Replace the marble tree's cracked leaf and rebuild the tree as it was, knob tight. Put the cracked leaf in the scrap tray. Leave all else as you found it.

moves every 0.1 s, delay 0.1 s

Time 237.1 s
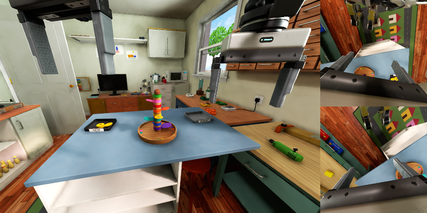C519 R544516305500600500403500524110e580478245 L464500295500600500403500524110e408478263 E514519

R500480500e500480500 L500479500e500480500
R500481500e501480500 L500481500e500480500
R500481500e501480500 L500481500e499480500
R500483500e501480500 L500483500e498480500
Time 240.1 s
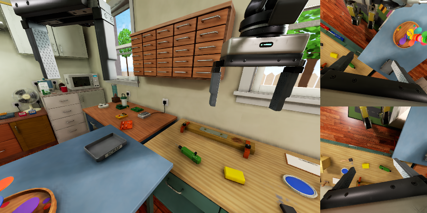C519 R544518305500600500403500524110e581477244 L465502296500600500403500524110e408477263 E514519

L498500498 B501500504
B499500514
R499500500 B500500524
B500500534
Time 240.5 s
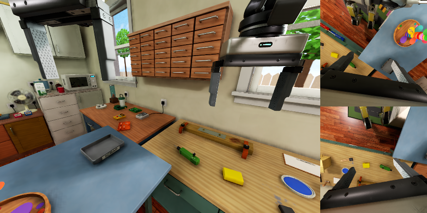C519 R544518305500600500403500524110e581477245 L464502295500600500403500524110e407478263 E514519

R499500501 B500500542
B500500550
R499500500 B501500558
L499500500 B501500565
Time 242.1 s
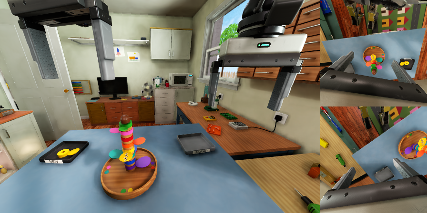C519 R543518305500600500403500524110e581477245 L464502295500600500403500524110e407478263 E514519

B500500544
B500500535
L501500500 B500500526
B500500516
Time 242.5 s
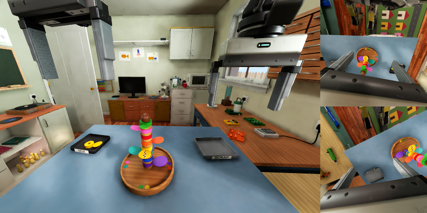C519 R543518305500600500403500524110e581477245 L464502295500600500403500524110e407478263 E514519

R501500499
L501500501
R501500500
hold
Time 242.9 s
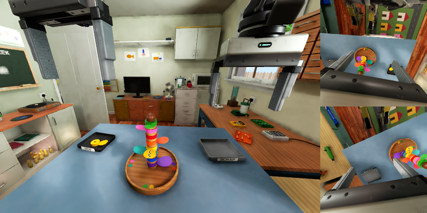C519 R543518305500600500403500524110e581477245 L464502295500600500403500524110e407478263 E514519

hold
hold
E499502
E494518
E486542
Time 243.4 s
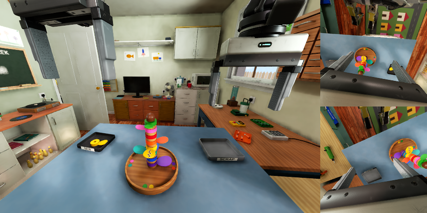C519 R543518305500600500403500524110e581477245 L464502295500600500403500524110e407477263 E514519

E479563
E479564
E485546
hold
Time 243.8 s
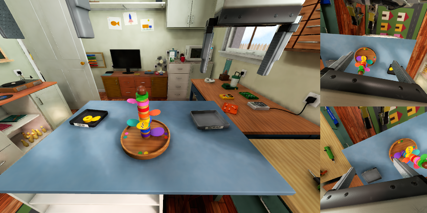C533 R537512310500600500401500516110e579471253 L459496294500600500401500516110e405472257 E509533

hold
hold
hold
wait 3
R500501501500501500500
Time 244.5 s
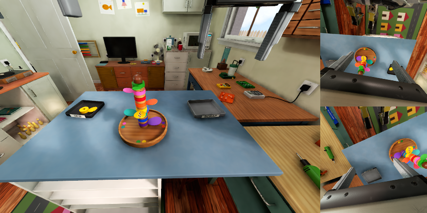C536 R535511311500600500401500515110e579470255 L457495294500600500401500515110e404471256 E508536

R500505504501503500500
R500510508502506500500e503504506
R501514512502509500500e504507509
R501519517503512501500e505509511
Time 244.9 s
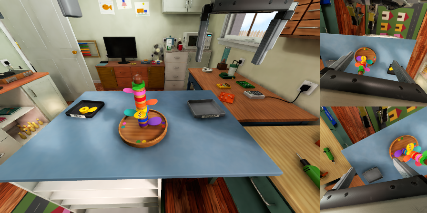C536 R536514313500600502402500521110e579471256 L458495294500600500401500515110e404471256 E508536

R500524520504515501500e506511513
R499529522505517502500e507514515
R498533524505519503500e508516517
R498536526506521504500e509519518
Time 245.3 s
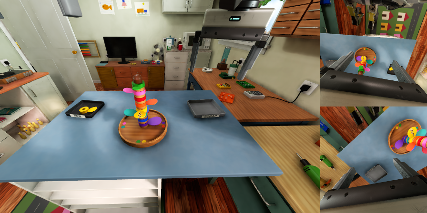C536 R535525322499600508410496543110e582475262 L457495294500600500401500515110e404471256 E508536

R496539526506523506500e509521518
R493542525506524508500e510524518
R491544523506524509500e511526518
R489544521506525511500e511528517
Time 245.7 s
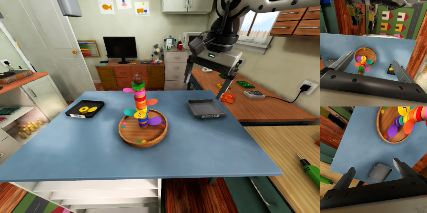C536 R533542334494598518431483570110e585485270 L457495294500600500401500515110e404471256 E508536

R486544519505525514500e511530516
R483543515504524516500e511532515
R480542511503523518500e510533513
R478539507502522519500e509533511
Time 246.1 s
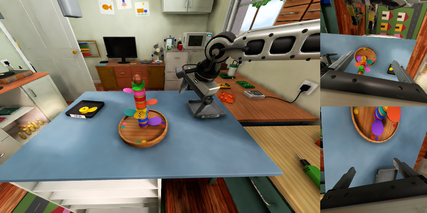C536 R527562341482594528465467588110e590498278 L458495294500600500401500515110e404471256 E508536

R477535503500521521500e510532508
R476532499498520522500e509533507
R475529496496519522500e508532505
R475525493495517522500e507530503
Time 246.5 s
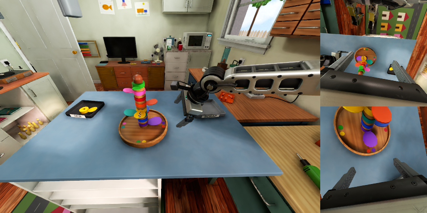C536 R516577342464586536505463593110e594512282 L458495294500600500401500515110e404471256 E508536

R476520490494514522500e507528501
R478516489493512521500e508527499
R481513488492511519500
R483510488492509516500
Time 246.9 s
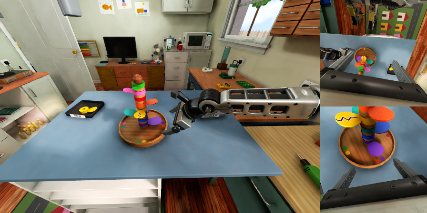C536 R505586337444574538536481591110e597527282 L457495294500600500401500515110e404471256 E508536

R485507488493507514500
R488505490494506512500
R491503492495504510500
R494502494497502506500
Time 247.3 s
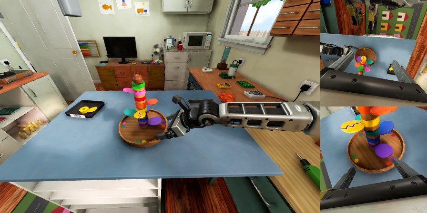C536 R500588333435566537546496589110e598532282 L457495294500600500401500515110e404471256 E508536

R496501496498501503500
hold
hold
R500501500500500500481 L499501500
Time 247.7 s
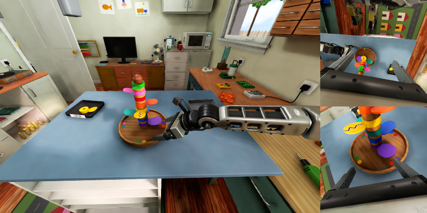C536 R499588332433564536547500588110e599535281 L457495294500600500401500515110e404471256 E508536

L495505500502502500500
R500500500500500500480 L490510499505504499496
R500500500 L480520498510508497500
R500500500501500500481 L470529498514512496495
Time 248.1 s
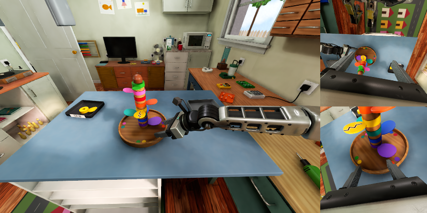C536 R499588332433564536547500588072e598535281 L454498294501600506402500519106e401473255 E508536

L462537498518515495500e446554481
R500500500500500500481 L460542499520517493494e445570477
L467540502518517492500e456578488
L476535506514517493500
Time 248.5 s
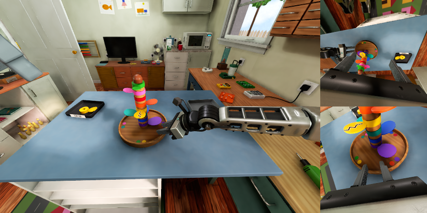C536 R499589332433564537547500588034e599535281 L438515293514594531409501541095e379496248 E508536

R501501501 L481532508512516493500
R500500501500500500481 L487527509510514494492
L496520512507512495500
L503515515505511496500
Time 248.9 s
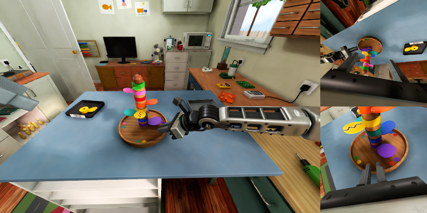C536 R499589332433564537547500588015e599535281 L432527297532585541421500561087e370531253 E508536

R501500500 L505515516504510496500
L504515516504510496500
L503514516504510496495e512534518
L510511521503508498500e516527531
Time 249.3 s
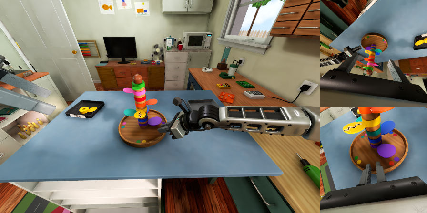C536 R499589332433564537547500588015e599535281 L433534305545580540433501574082e374549259 E508536

L521507529501506500500e516509538
L525505533499505502500e518501541
L525503532497501503495e521496543
L525500530495494505500e524489544
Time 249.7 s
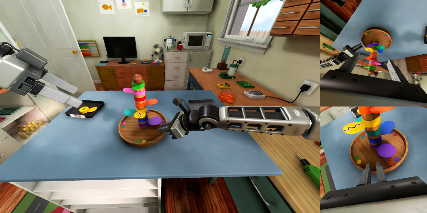C536 R499588332433564537548500588015e599535281 L442537316547580536439500579077e379551271 E508536

L524497529494489506500e530486546
L524495529494487507495e532484543
L526493529491484508500e528469536
L527490528489480509500e525452529
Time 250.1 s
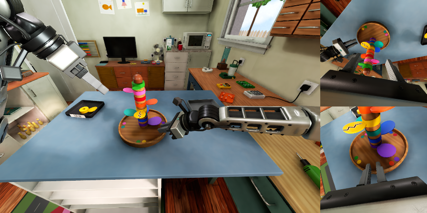C536 R499589332433564537548500588015e599535281 L453535329533588535427501568072e392546291 E508536

Re501500500 L526489527488477509496e527447524
L528487527486474508500e534443520
L530484527483471507500e544440517
L530485525482470506497e550444512
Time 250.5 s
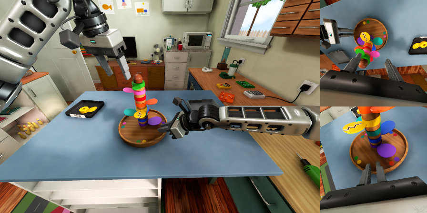C536 R499588332433564537547500588015e599535281 L467529342507598520405500533068e411517304 E508536

L528491523483471503500e550458508
L524499519486475501500e545472505
L515508512491485500500e525486501
L506512505497494499500e505496500
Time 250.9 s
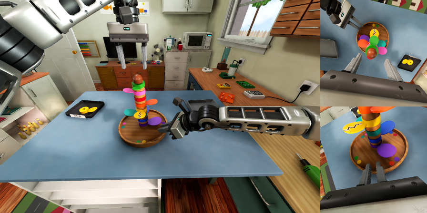C536 R499589332433564537548500588015e598535281 L476528350499600500400499498065e428503306 E508536

Le497500499
L500503500500500499500
hold
hold
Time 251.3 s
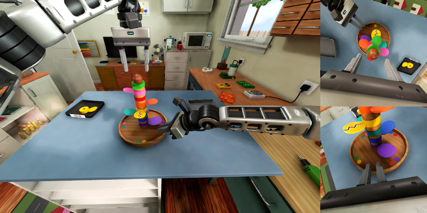C536 R499588332433564537547500588015e599535281 L477530351500600500400500497065e428503306 E508536

hold
R496505502 L500501500500502500500
R492509504 L500501500500505500496e499497499
R488514506 L500503500500509500500e498494497
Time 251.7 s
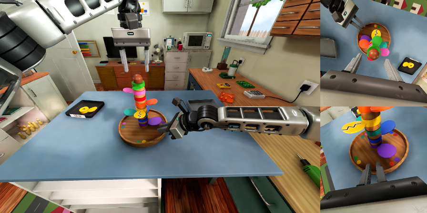C536 R498590332433564536547500588015e598535282 L477530351500600500400500499064e428503306 E508536

R486516507 L500504499500512500497e497493496
R487517506 L500505500500515500500e497494497
R490516505 L500505500500517500496e497495497
R494514503 L500506500500518500500e498499499
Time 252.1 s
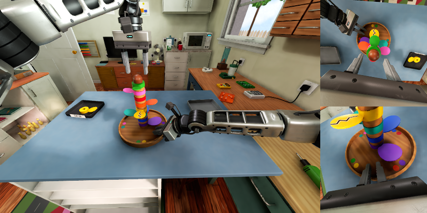C536 R492597335433564536547500588015e592540285 L477532351500600500402500519054e427501304 E508536

R498511501 L500506500500518500497e498503500
R500509500 L500506500500518500500e498504501
R501512500 L500506500500517500497
R502513500 L500507501499516500500
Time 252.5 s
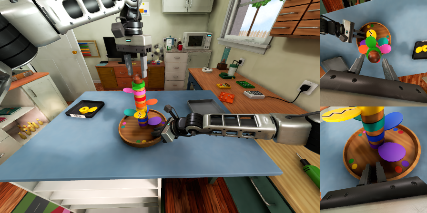C536 R491599336431563537547499588015e590543286 L477534350500600501411500545048e426501305 E508536

L500508501499514500500
L500510501500509500500
L500511501
L500507501500501500500
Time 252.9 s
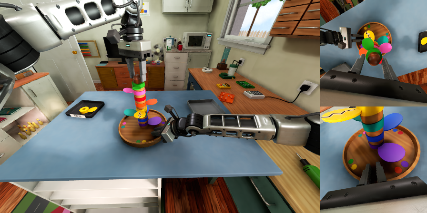C536 R491599337431562538547499588015e590543286 L477538350500600500420500559048e425503305 E508536

L500503501
hold
L500501501500500500477
hold
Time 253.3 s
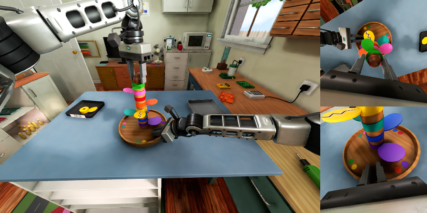C536 R491599337431562538547499588015e591543286 L477539350500600500420500560047e424504305 E508536

hold
hold
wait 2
L501500501499498500500
L501500501499490500500
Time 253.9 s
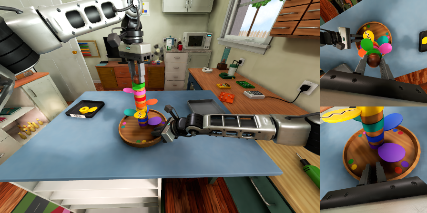C536 R491599337431562538547499588015e591543286 L477539351500600501420499560035e424504305 E508536

L501500501500479500500
L501500501500465500500
R503513498 L501500501500453500500
L501500501500448500500e500493497
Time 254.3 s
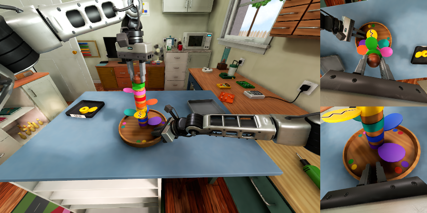C536 R491599337431562538547499588015e591543286 L477539351500600500403500525035e425504305 E508536

L501500501500448500500
L501500501500448500500
L501500501500447500500
L501500501500447500500
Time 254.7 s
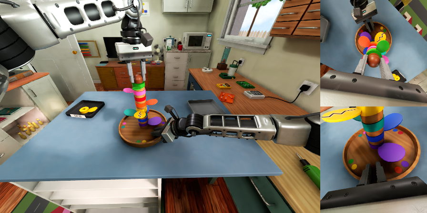C536 R491599336431562538547499588015e591544286 L477539351500600500414500449035e425502304 E508536

L501500501500448500500e501492496
L501500501500448500500
L501500501500448500500
L501500501500448500500
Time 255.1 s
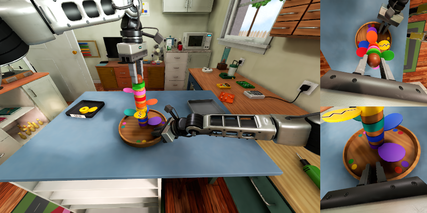C536 R491599336431562538547499588015e591544286 L477539351500600500475500403035e425499303 E508536

L501500501500448500500
L501500501500448501500e503491496
L501500501500447501500
L501500501500447500500
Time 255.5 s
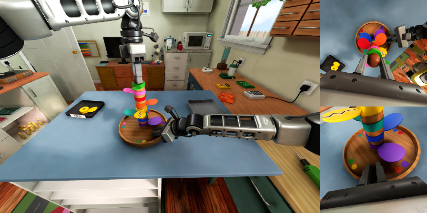C536 R491599337431562538547499588015e591544286 L477539351500600500559500419034e426496301 E508536

L501500501500448500500
L501500501500448500500
L501500501500448500500e503491495
L501500501500448500500
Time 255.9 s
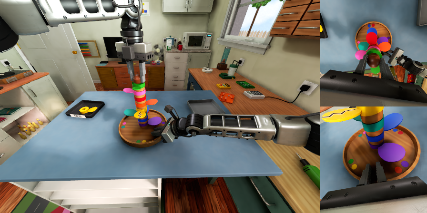C536 R491599336431562538547499588015e591544286 L477539350500600500597500474034e426494301 E508536

L501500501500447500500
L501500501500447500500
L501500501500448500500
L501500501500448500500e506490495
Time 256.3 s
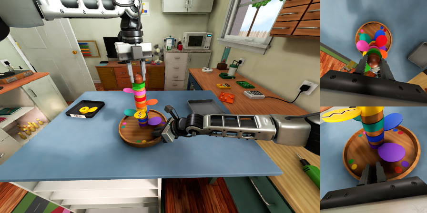C536 R491599336431562538547499588015e591544286 L477539351500600500586500550034e427490299 E508536

L501500501500448500500
L501500501499448501500
L501500501499448500500e502498499
L501500501500448500500
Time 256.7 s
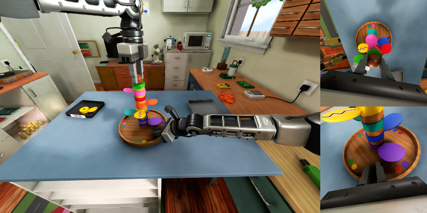C536 R491599337431562538547499588015e591544286 L477539351500600500526500597034e430487297 E508536

L501500501500450500500
L501500501500459500500
L501500501500472500500
L501500501500486500500
